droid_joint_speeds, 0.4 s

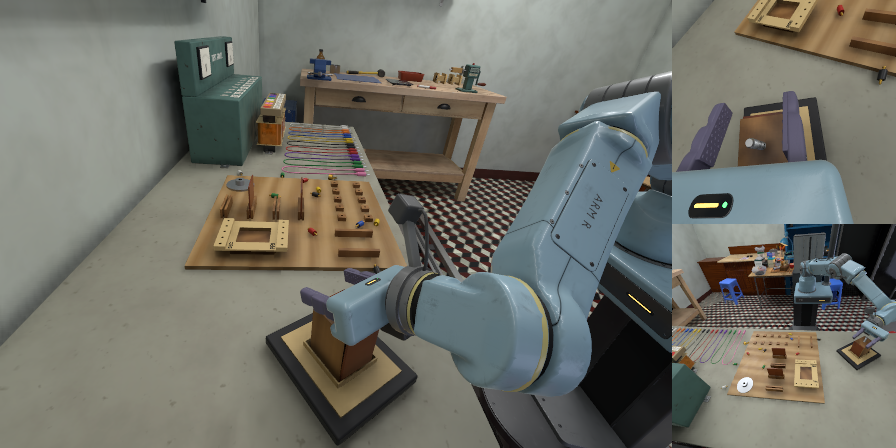R joints -22 71 26 54 120 -107 155, 746 216 115, 53 -76 -38, -82 -57 0, 55. Torso joints 502. Base. Camera 811 526 377, -11 -85 -51, -99 7 9

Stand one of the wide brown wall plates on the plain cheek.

[0.66, -0.43, 0.34, 0.86, -0.63, 0.85, -0.44, 0.02, 0.000, 0.000, 0.000, 0.000]
